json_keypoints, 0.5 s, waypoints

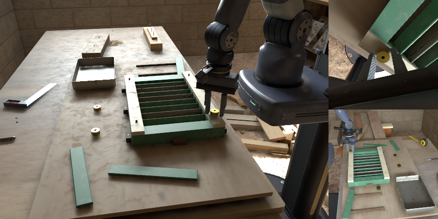R 303 104 96, -1 0 -100, 84 -54 0, 33. Base. Camera 564 835 520, -13 -87 -48, -99 15 0
{"arm": {"points": [303.9, 104.2, 215.7, 280.9, 118.1, 95.8, 325.7, 89.7, 95.6]}, "base": [0.0, 0.0, 0.000]}

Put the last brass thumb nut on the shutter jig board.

{"arm": {"points": [304.4, 104.6, 215.8, 304.4, 130.8, 95.8, 302.7, 77.7, 95.9]}, "base": [0.1, 0.0, 0.000]}
